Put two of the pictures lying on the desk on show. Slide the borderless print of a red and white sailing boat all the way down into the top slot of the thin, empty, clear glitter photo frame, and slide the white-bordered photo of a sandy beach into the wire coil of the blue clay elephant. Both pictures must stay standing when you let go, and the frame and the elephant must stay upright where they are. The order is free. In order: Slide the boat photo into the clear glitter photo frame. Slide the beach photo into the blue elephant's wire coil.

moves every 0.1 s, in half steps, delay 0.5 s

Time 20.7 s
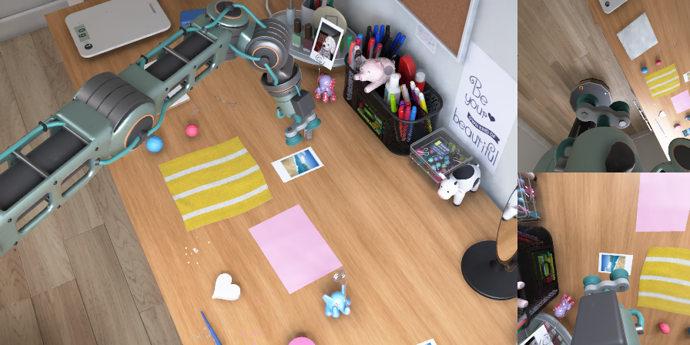C552 R507717440529594484427511433040e439656398 L378644457500600499594500467040e316584408

R499504502513510505500
R497502501507504503500
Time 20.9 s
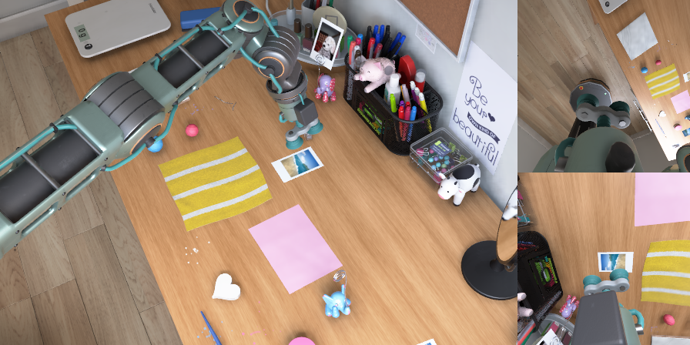C552 R507719439523597491421513441040e443654396 L378644457500600499594500467040e316584408

hold
hold
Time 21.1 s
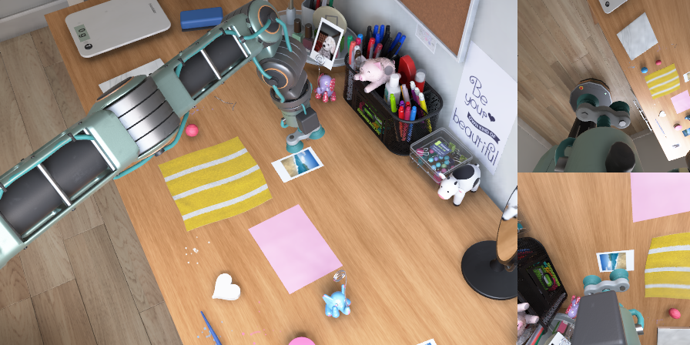C552 R507721438519598498415516449040e451650390 L378644457500600499594500467040e316584408

hold
hold
